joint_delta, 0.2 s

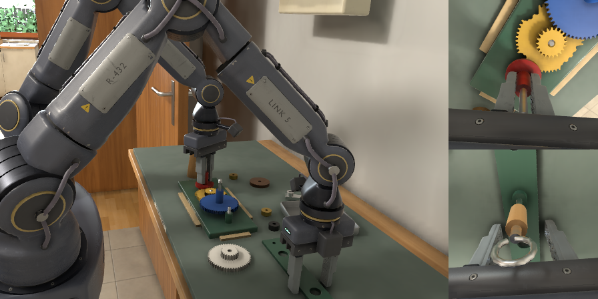R joints -17 44 -46 94 15 47 66, 486 -328 909, 0 0 -100, 100 -7 0, 54. L joints -47 45 -38 102 9 46 126, 450 83 941, 0 0 -100, -90 -44 0, 17. Torso joints 543. Base. Camera 106 -772 1330, 40 86 -32, 91 -40 5

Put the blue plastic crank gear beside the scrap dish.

R479477484494485531511500 L486483490494492525506494
